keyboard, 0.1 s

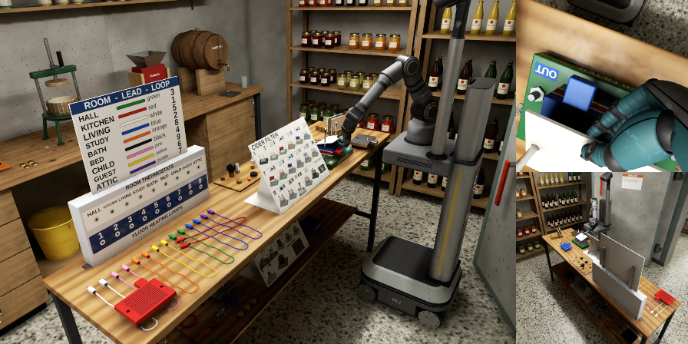R 376 704 1798, -37 33 87, 22 94 -26, 3, tips 13 32 104, 17 47 106, 4 48 105. Base. Camera 823, -2 44 90, 100 4 0

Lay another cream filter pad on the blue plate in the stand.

> d4 r3 s3
